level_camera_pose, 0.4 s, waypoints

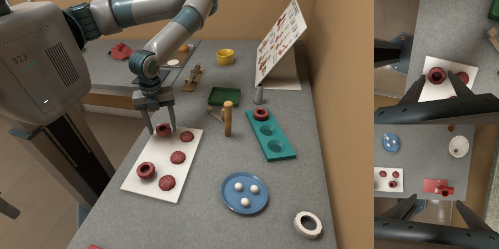R -297 239 62, 0 100 0, -40 0 -92, 128. L -154 519 553, 0 100 0, 100 0 6, 74. Base. Camera 1420, -8 67 73, 99 12 0
R426560265500600500460500408128 L461630388500600500600500506074 B500500500

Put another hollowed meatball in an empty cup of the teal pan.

L462630388500600500600500506049
